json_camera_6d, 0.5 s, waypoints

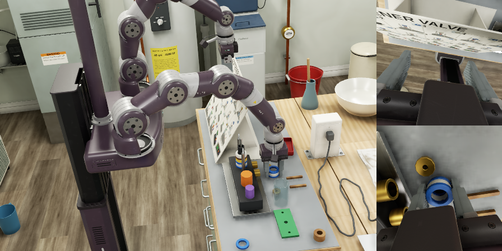R 319 175 1724, 9 83 55, 99 -12 0, 41. L 155 -220 1836, 9 84 54, 7 53 -84, 94. Base. Camera 1131, -9 -84 -54
{"right": {"position": [0.319, 0.175, 1.724], "rotation": [-0.066, -0.542, 0.838, 0.993, -0.115, 0.003], "gripper": 0.041}, "left": {"position": [0.155, -0.220, 1.836], "rotation": [0.993, -0.117, 0.011, 0.073, 0.534, -0.842], "gripper": 0.094}, "base": [0.000, 0.000, 0.000]}

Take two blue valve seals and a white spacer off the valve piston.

{"right": {"position": [0.320, 0.178, 1.726], "rotation": [-0.066, -0.542, 0.838, 0.993, -0.116, 0.003], "gripper": 0.055}, "left": {"position": [0.155, -0.220, 1.836], "rotation": [0.993, -0.117, 0.011, 0.073, 0.534, -0.842], "gripper": 0.094}, "base": [0.000, 0.000, 0.000]}
